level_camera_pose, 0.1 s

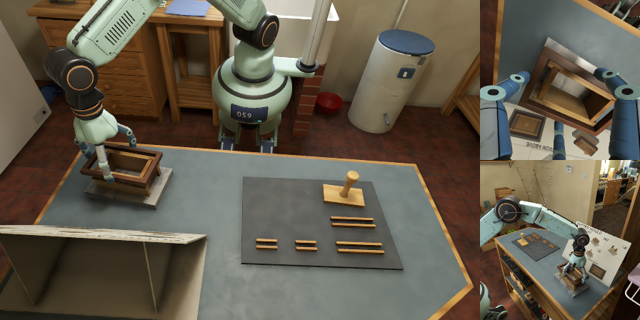R -319 552 508, -1 100 1, 98 1 -20, 115, tips 0 -60 148, 60 32 147, -61 32 147. Base. Camera 655, 3 73 68, 100 -3 0
R420638377499600501598501480115t500500500i500500500m500500500 B500500500

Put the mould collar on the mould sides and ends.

R420641377499600501598501480097t500504500i484495502m516495502
